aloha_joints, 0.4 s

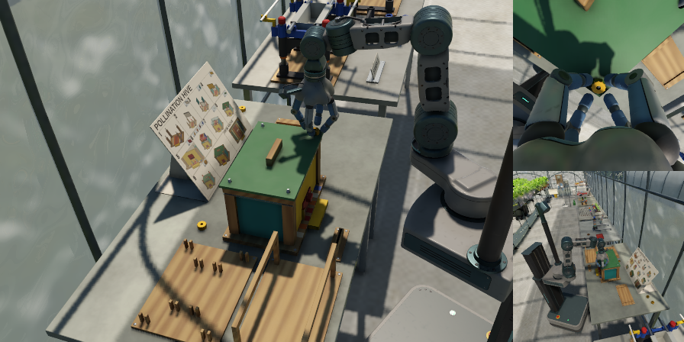R joints 17 -46 2 105 0 73 97, 511 108 212, 1 0 -100, 37 -93 0, 35, tips 0 -27 158, 27 0 158, 0 27 158, -27 0 158. Torso joints 586. Base. Camera -288 1087 1061, 58 -53 -62, -71 -70 -7
[0.305, -0.804, 0.039, 1.824, 0.008, 1.273, 1.687, 0.22, 0.000, -0.027, 0.158, 0.027, 0.000, 0.158, 0.000, 0.027, 0.158, -0.027, 0.000, 0.158, 0.586, 0.000, 0.000, 0.000]

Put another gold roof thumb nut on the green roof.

[0.284, -0.777, 0.016, 1.742, 0.013, 1.379, 1.694, 0.25, 0.000, -0.029, 0.158, 0.029, 0.000, 0.157, 0.000, 0.030, 0.157, -0.030, 0.000, 0.157, 0.586, 0.000, 0.000, 0.000]
